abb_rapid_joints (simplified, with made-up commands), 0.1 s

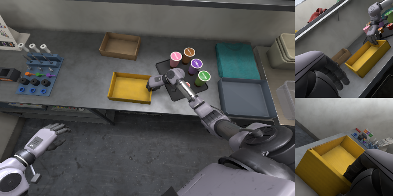R joints 7 20 86 66 -67 -66, 491 -274 883, 14 20 -97, 54 80 24, 5, tips 15 32 124, 21 53 125, 5 52 125, -11 50 122, -29 54 109. L joints 5 33 119 72 -76 -37, 467 241 1079, 15 -26 -95, -48 83 -30, 30, tips 15 -24 124, 22 -70 126, 5 -69 126, -13 -70 121, -33 -70 109. Torso joints 598. Base. Head -36 69. Camera 205 -33 1685, 29 -21 -93, -59 -81 0
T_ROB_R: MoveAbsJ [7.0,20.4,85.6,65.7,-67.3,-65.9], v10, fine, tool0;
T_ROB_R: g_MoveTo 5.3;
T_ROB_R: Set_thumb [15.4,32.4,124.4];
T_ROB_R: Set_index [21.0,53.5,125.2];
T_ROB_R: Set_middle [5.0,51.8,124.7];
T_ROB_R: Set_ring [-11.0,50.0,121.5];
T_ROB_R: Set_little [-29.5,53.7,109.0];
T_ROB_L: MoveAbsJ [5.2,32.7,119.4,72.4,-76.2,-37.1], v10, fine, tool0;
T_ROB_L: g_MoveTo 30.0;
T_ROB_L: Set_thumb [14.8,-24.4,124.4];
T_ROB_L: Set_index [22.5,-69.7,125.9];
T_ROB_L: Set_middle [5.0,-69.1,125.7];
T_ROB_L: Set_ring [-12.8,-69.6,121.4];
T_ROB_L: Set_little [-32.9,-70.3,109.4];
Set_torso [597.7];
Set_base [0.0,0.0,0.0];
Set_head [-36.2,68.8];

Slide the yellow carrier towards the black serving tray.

T_ROB_R: MoveAbsJ [7.1,20.5,85.5,65.8,-67.3,-65.9], v20, fine, tool0;
T_ROB_R: g_MoveTo 0.0;
T_ROB_R: Set_thumb [15.9,45.2,120.8];
T_ROB_R: Set_index [20.0,46.6,122.8];
T_ROB_R: Set_middle [5.0,49.5,123.9];
T_ROB_R: Set_ring [-11.1,47.4,120.5];
T_ROB_R: Set_little [-29.3,53.8,109.0];
T_ROB_L: g_MoveTo 30.1;
T_ROB_L: Set_thumb [14.8,-23.8,124.7];
T_ROB_L: Set_index [22.3,-69.1,125.7];
T_ROB_L: Set_middle [5.0,-69.2,125.1];
T_ROB_L: Set_ring [-12.9,-69.7,121.4];
T_ROB_L: Set_little [-32.8,-70.9,109.4];
Set_base [0.2,0.0,0.0];
